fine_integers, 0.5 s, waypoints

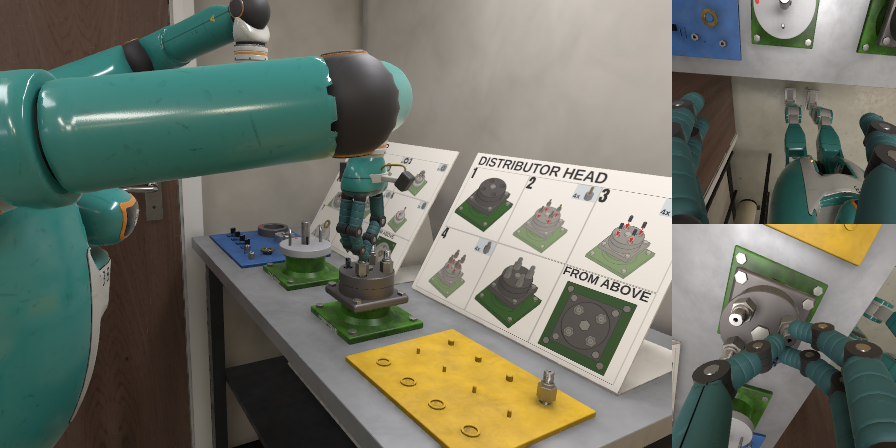R 520 -85 134, 0 1 -100, -92 -39 -1, 0, tips 0 -7 145, 12 12 147, -12 2 144. L 432 173 275, 0 0 -100, 0 -100 0, 126, tips 0 75 145, 12 -74 147, -12 -74 147. Base. Camera 109 -726 355, 48 85 -23, 87 -49 2
51968,-8452,13351,-26133,17216,77,0,0,-713,14498,1152,1193,14660,-1152,177,14379,43207,17271,27528,-31388,-23,-9,12610,0,7514,14545,1152,-7408,14653,-1151,-7408,14653,0,0,0

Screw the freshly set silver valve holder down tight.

52364,-8723,13323,-12056,28982,166,0,0,487,13915,1151,104,14211,-1152,-83,14270,43183,17269,27481,-31388,-24,0,12610,0,7515,14544,1151,-7408,14653,-1152,-7409,14653,-3,-2,0
